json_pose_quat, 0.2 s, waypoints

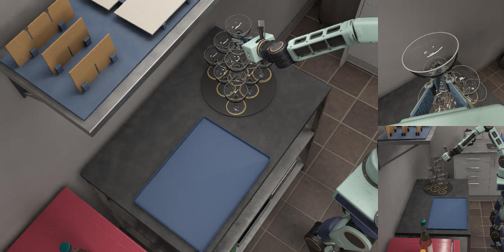R 699 1 297, 81 -14 -57, -17 -98 0, 8. Camera -47 771 1623, 41 -26 -88, -67 -73 -9
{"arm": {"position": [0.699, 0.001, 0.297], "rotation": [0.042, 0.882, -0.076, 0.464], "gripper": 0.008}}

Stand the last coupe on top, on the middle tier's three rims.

{"arm": {"position": [0.699, 0.001, 0.296], "gripper": 0.006}}
